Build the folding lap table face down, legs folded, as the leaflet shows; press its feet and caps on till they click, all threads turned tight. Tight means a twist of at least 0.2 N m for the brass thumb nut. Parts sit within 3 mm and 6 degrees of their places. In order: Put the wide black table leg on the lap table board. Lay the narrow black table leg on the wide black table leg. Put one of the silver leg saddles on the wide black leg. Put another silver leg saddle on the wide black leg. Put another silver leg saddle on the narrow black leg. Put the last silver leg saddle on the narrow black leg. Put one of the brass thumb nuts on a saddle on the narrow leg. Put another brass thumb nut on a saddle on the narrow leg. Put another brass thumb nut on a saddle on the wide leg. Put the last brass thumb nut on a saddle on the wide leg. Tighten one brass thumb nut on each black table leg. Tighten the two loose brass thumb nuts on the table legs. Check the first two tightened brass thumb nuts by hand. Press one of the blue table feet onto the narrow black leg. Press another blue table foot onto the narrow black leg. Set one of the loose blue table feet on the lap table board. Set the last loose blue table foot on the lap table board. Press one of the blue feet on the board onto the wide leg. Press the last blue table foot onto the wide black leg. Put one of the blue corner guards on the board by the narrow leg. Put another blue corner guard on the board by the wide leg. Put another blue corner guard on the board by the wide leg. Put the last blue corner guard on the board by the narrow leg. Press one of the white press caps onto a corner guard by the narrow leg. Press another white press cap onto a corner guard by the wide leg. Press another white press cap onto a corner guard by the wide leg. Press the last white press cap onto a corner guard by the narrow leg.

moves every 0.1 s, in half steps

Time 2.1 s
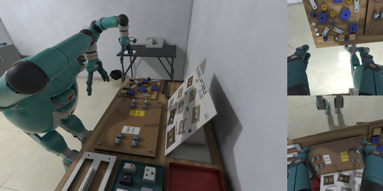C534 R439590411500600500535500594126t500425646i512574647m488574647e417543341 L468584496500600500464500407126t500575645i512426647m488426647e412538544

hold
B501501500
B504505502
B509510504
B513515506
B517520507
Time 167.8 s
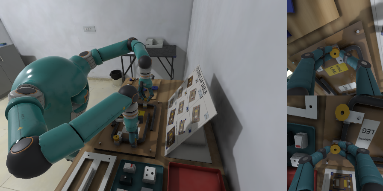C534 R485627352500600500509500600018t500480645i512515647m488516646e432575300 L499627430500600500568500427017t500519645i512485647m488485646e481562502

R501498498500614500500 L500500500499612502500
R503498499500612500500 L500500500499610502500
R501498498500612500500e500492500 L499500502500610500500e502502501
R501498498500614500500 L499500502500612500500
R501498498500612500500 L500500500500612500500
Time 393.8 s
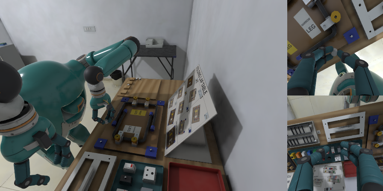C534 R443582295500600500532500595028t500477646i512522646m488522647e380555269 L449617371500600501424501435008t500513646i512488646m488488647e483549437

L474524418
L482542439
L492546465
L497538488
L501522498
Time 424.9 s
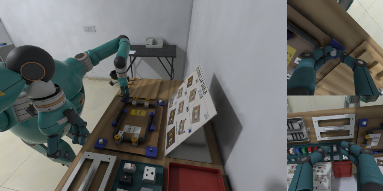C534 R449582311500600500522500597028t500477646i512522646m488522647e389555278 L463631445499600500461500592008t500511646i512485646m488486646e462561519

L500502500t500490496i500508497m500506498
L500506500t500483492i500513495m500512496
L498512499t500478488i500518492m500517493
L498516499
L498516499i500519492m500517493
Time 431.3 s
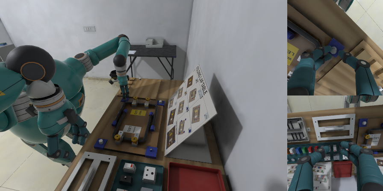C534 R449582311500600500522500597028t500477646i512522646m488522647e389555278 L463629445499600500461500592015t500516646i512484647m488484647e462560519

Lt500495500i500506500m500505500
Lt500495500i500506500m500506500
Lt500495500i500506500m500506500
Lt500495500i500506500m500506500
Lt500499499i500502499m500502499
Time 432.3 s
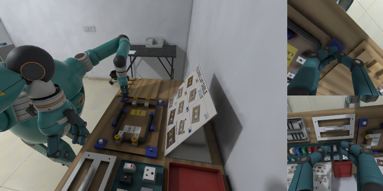C534 R449582311500600500522500597028t500477646i512522646m488522647e389555278 L463630445499600500461500592000t500503643i512498645m488498645e462560519

L500518500t500495498i500504498m500503499
L500522500500500500500t500498500i500501500m500500501
L502526501m500500501
L502526501i500501500
hold
hold
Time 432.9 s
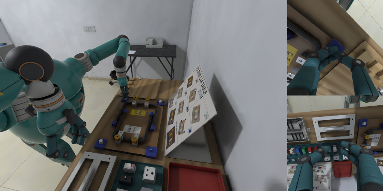C534 R449582311501600500522500597028t500477646i512522646m488522647e389555278 L463630445500600500461500592000t500504644i512499645m488499644e462561519

L502518501
L500508500e500498500
L500500500e498492499
L500492500t500496498i500502499
Lt500494497i500504498m500502499
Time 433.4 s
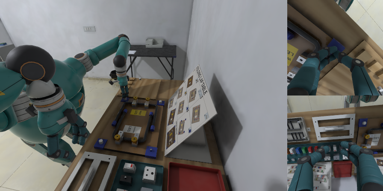C534 R449582311500600500522500597028t500477646i512522646m488522647e389555278 L463629445500600500461500592000t500504644i512497646m488497646e462559519

Li500504498
Lt500494497i500505498m500505498
Lt500493497i500506497m500505498
hold
Lt500498499i500501499m500500499
Lt500509500i500491500m500491500
Lt500516501i500484501m500487501
Lt500516501i500486500m500485501
Li500490501
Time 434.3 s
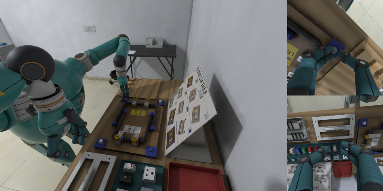C534 R449582311500600500522500597028t500477646i512522646m488522647e389555278 L463629445500600500461500592013t500516645i512485646m488486646e462559519

hold
hold
hold
Li500499500
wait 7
L500508500
L501516498
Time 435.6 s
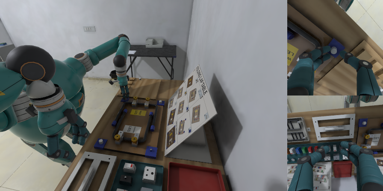C534 R449582311500600500522500597028t500477646i512522646m488522647e389555278 L463630445500600500461500592023t500520645i512481647m488480646e462559519

L501518498
L503516499
L500510500
L500504500
hold
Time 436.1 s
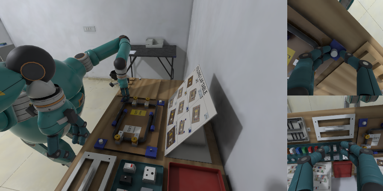C534 R449582311500600500522500597028t500477646i512522646m488522647e389555278 L463633445500600500461500592023t500520645i512481647m488480646e463561518

hold
Lt500496500i500505500m500505500
hold
Li500505500
Lt500496501i500505500m500505500
Lt500496501i500505500m500505500
Lt500496500i500505500m500505500
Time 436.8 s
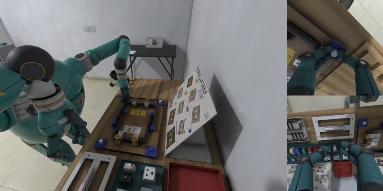C534 R449582311500600500522500597028t500477646i512522646m488522647e389555278 L463633444500600500461500592011t500515646i512487647m488486647e463561518

Lt500499500i500501500m500501500
Lt500491496i500507497m500507497
Lt500483492i500513494m500514494
Lt500477487i500518491m500519491
Lt500481490i500515493m500516493
Lt500485493i500512495m500513494
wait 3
L500494500
L500492500
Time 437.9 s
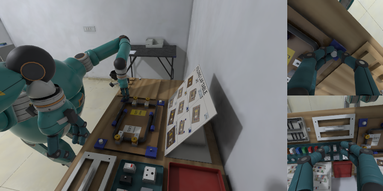C534 R449582311500600500522500597028t500477646i512522646m488522647e389555278 L463633445499600500461500592007t500512645i512490646m488488646e463561518

Lt500484493m500514494
Lt500481491i500514494m500516493
L500494500t500479489i500516493m500518492
Lt500478488
Lt500484492i500512495m500514494
L500496500t500494497i500504498m500505498
L498498499t500501500i500499500m500499500
Lt500502500i500498500m500498500
Lt500503500i500497500m500497500
L500500500t500504500i500496500m500496500
Lt500505500i500493500m500495500
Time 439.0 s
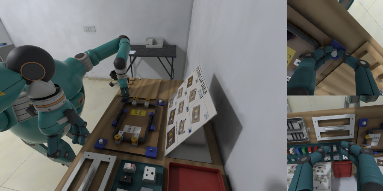C534 R449582311500600500522500597028t500477646i512522646m488522647e389555278 L463632444500600500461500592014t500516645i512486647m488484647e463561518

hold
Li500496500m500498500
L500490500
L498474499
L498454499
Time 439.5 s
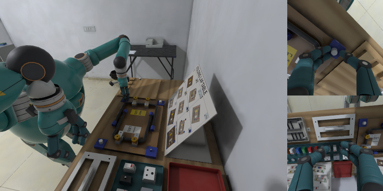C534 R449582311500600500522500597028t500477646i512522646m488522647e389555278 L463630444500600500461500592022t500520645i512481647m488481647e462560518

L500438500
L500430500
L500430500e487468500
L500440500
L498458499
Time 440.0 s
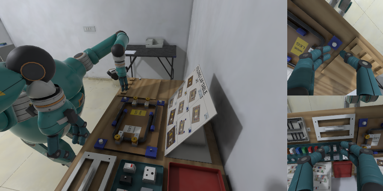C534 R449582311500600500522500597028t500477646i512522646m488522647e389555278 L463613445500600500461500592022t500520645i512481647m488481647e459553519

L498478499499500502500
L500490500
hold
hold
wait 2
B501500499
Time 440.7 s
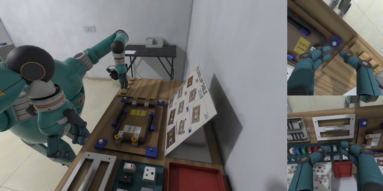C534 R449582311500600500522500597028t500477646i512522646m488522647e389555278 L463610444499600500460500592022t500520645i512481647m488481647e458552519

B507500489
B516501474
B523501463
B522501466
B513501480
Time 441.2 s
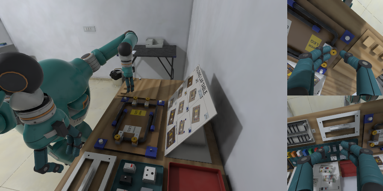C534 R448583301500600500532500595028t500477646i512522646m488522647e384555275 L475610433499600500470500595022t500520645i512481647m488481647e475552509

hold
hold
hold
L503502499
hold
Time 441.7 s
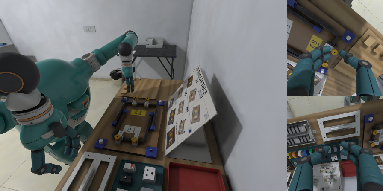C534 R447583301500600500532500595028t500477646i512522646m488522647e384555275 L474610433499600500470500595022t500520645i512481647m488481647e477552508

hold
hold
hold
hold
L500480509500496500500t500502500i500498500m500498500
L503464523500490500500
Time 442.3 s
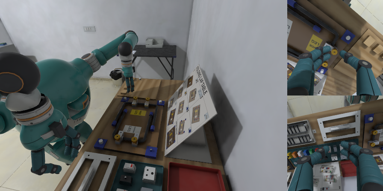C534 R447583301500600500532500595028t500477646i512522646m488522647e384555275 L474609434499600500469500595023t500520645i512480647m488480647e476552509

L508472554500476500500
L513492583500464500500
L515508601500458500500
L515514606500456500500
L514516605502454501500
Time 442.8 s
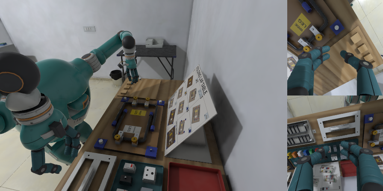C534 R447582302500600500532500595028t500477646i512522646m488522647e384555275 L478607455499600499441500580026t500522645i512479647m488479647e459555527

L514516605503454499500
L516518604503454499500
L516518604502456501500e414520540
L514516605500456500500e416518530
L514516603501456498500e422512522
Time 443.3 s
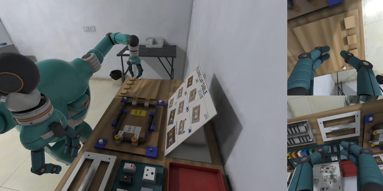C534 R447582301500600500532500595028t500477646i512522646m488522647e384555275 L482611483500600499413500549026t500522645i512479647m488479647e434560540

L514516603503454499500e432506515
L514516603503454499500e443506509
L514518603502454501500e451502506
L514522599500458500500e462500502
L513534583501466498500e473500501
